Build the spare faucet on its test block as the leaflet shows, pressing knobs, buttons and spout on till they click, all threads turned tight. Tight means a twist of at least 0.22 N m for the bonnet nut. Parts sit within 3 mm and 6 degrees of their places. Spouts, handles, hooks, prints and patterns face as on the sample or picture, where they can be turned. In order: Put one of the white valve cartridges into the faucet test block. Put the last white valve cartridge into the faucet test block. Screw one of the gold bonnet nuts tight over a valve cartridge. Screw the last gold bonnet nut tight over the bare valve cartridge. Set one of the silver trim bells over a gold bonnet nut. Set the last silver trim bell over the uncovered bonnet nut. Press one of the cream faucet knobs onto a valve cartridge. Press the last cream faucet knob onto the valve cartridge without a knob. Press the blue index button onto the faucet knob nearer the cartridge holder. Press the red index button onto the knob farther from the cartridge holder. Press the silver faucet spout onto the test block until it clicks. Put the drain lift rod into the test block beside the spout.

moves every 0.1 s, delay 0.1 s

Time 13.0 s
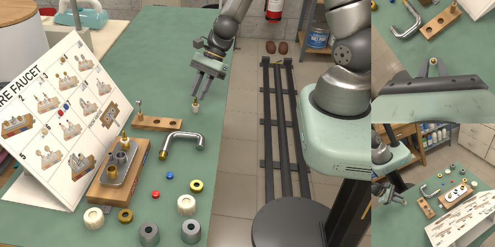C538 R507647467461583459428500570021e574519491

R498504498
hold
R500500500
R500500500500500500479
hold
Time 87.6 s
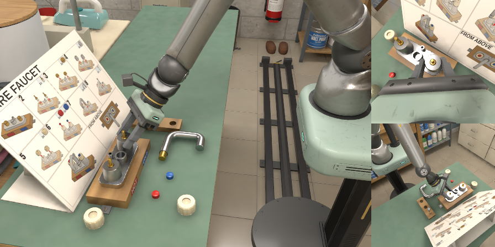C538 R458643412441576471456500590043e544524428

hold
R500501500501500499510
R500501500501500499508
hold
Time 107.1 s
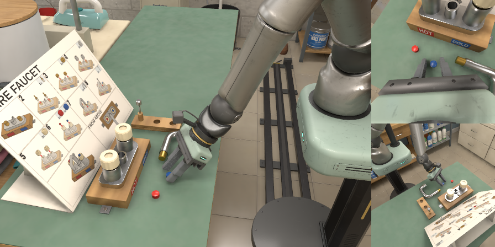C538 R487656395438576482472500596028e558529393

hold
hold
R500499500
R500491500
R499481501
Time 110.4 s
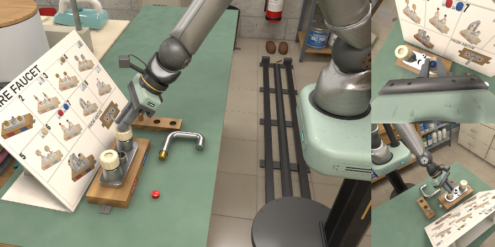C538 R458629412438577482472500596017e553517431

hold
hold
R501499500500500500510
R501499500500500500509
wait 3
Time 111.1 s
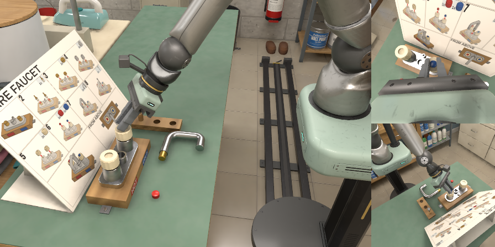C538 R458629412438576482472500596017e553516431

hold
R501499500
R506494501
R514489500500500500507
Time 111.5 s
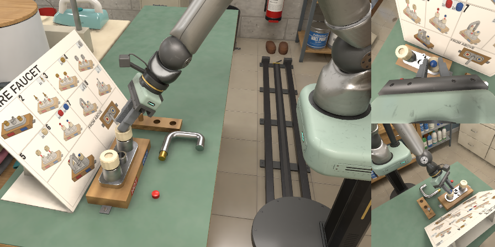C538 R458629412438576482472500596026e555515431

R524494487500499500500
R532503472500498501500
R535511463500498501500
R533517461500498501500
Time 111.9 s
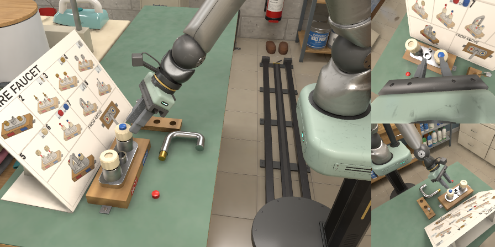C538 R470628404438576481470500595033e563513419

R529524461500497501500
R526528462499497501500
R519535468499498500500
R511538475500498500500
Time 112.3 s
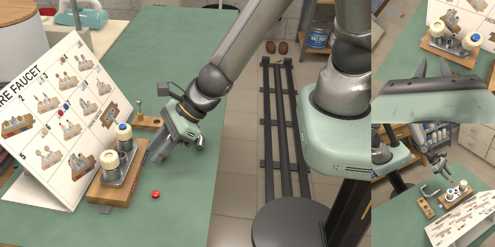C538 R482638387438575478466500594033e566519400

R504532485
R500522493500499501500
R499512498e495511489
R500504499e499504496
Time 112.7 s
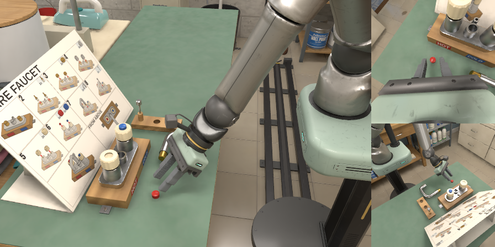C538 R483651381437574477465500594033e562528391

hold
hold
R495505498
R491511496
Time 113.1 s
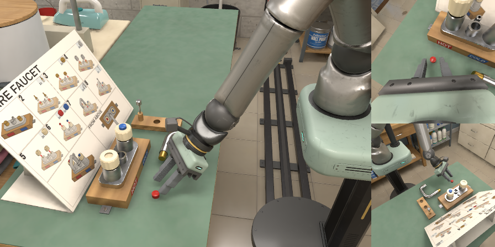C538 R483651381437574477465500594033e561528391

R490512495
R493509497
R496504499
hold
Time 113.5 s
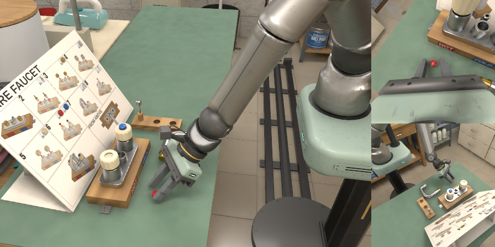C538 R479656380437574477465500594033e558532389

hold
R500500500500500500467
hold
hold
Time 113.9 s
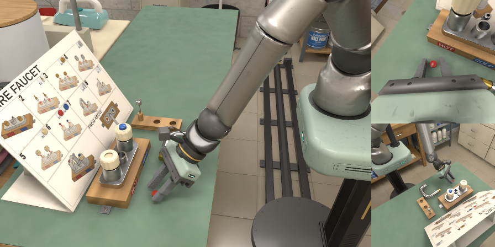C538 R479656380437574477465500594017e558532389

hold
R500496500
R500488500
R498476501
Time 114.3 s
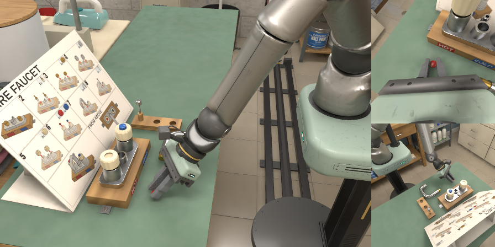C538 R479654380437574477465500594017e559530390

R496465501
R491459502
R485456504
R476460506500501499500
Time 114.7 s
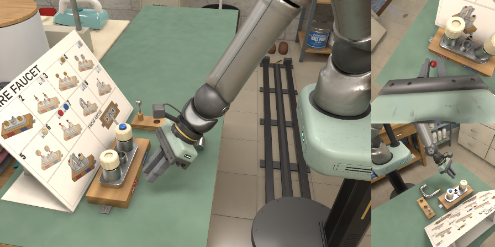C538 R475636381437574477465500594017e564519402

R467467508
R461476510
R460484511
R467493509499501501500
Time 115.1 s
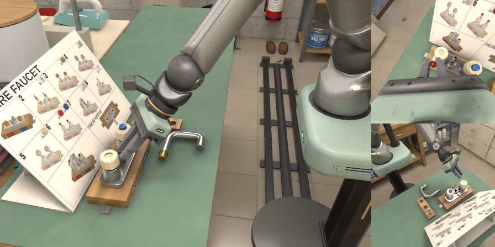C538 R462626384438575478466500594017e560516414

R478503506
R490507502500500500500
hold
R500501500
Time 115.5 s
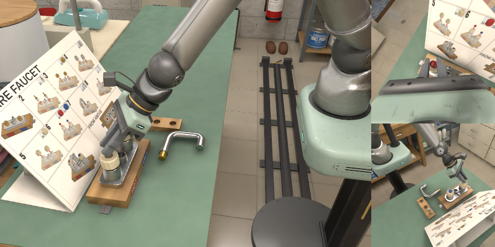C538 R453626387437575477466500594017e552520420

hold
hold
R500504500
R500507500
R500510500
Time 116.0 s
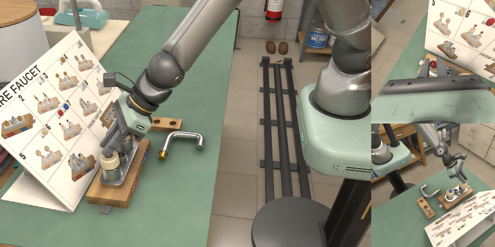C538 R453628387437575478466500594017e551520419

R501511500500500499500
R501514500501500498500
R501519500502500496500
R501520500
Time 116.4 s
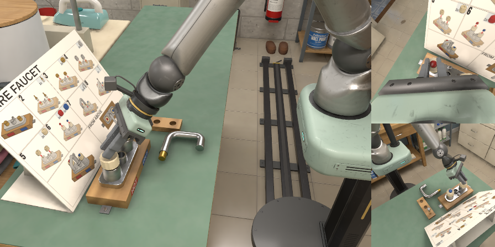C538 R453629387437574477466500594017e550521419

R501518500501500497500
R501513500
R501508500501500498500
R501503500500500499500
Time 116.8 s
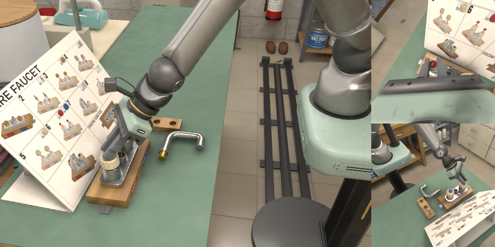C538 R453629387438575477466500594017e551521419

R500499500500500500500
hold
R500498500
hold
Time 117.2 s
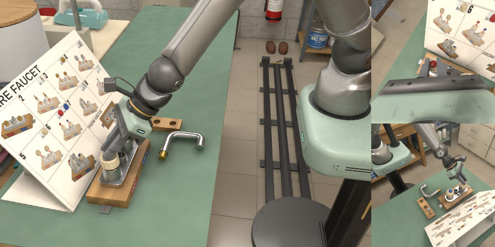C538 R453629387438575477466500594017e551521419

hold
R500500500
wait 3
R500500500500500500510
R500500500500500500509
hold
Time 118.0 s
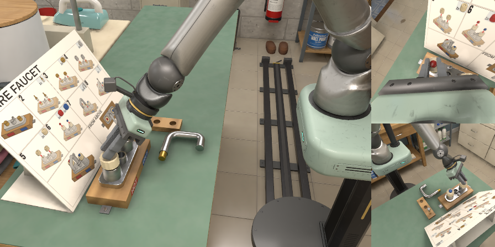C538 R453629387438575477466500594027e551521419

hold
R502498501
R508491503
R513488507500498500508
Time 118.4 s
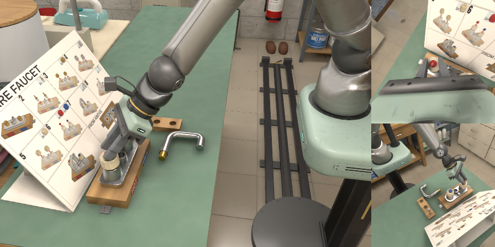C538 R454629387438575477466500594026e551521419

R516491514500493499500
R516496521501490498500
R517497523501489498500
R516499520500489498500
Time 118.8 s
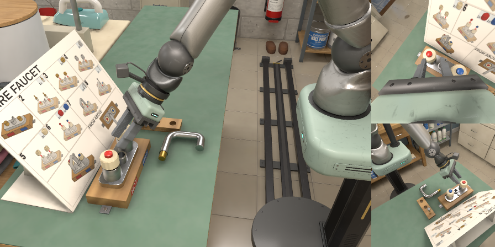C538 R462625395442576471454500589034e554515438

R514502521499489498500
R513503521499488498500
R513503521499487499500
R514504524499486499500e499527576
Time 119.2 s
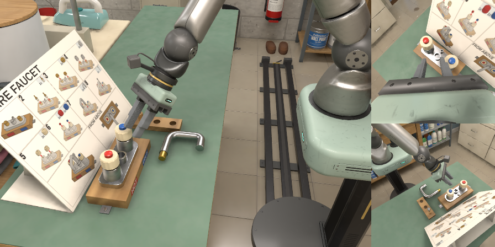C538 R468626404450577460439502579034e553520466

R515504525498485500500e503535578
R516504527497484500500e507543578
R519507532497480501500e513556582
R523512537495476502500e520572583
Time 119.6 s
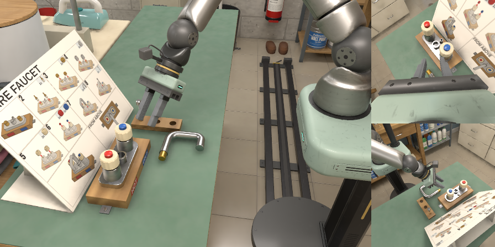C538 R476628416462576447421503561034e556538500

R523521536493475503500
R520530529493476505500
R514538517493480505500
R510541507494483504500
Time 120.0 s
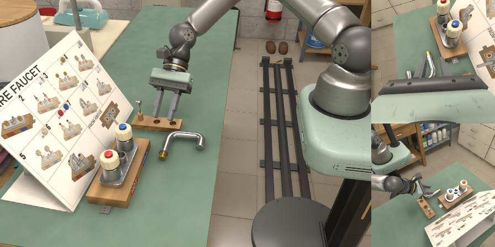C538 R485640429479567429405502530034e565575525

R505534500496487503500
R502523498497492502500
R501511498
R500504499
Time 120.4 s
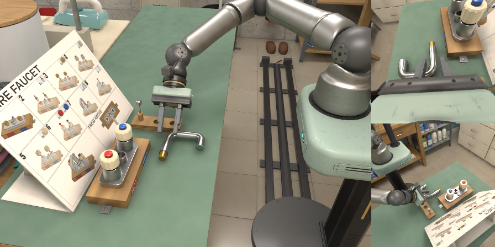C538 R486651429487563424401500517034e564591527

hold
R500500500500500500500
R500500499
R499503496
R498507492
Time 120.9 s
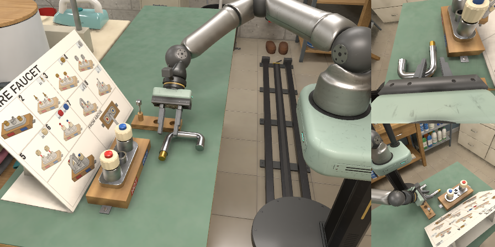C538 R486651428487563424401500517034e563591526

R498510488
R498511486
R498509488
R499506493
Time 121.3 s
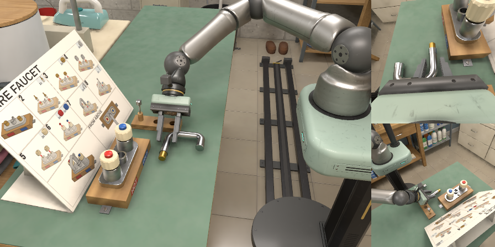C538 R485655423487563424401500517034e559592524

R500503497
R500501499500500500466
hold
hold
